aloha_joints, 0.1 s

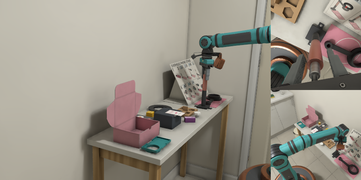R joints -12 -5 105 0 80 127, 590 111 201, 0 0 -100, 90 -43 0, 46. Camera -632 1548 558, 79 -57 -24, -58 -81 2
[-0.205, -0.091, 1.835, 0.002, 1.398, 2.217, 0.42]

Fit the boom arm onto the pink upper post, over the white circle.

[-0.205, -0.092, 1.829, 0.002, 1.405, 2.218, 0.42]
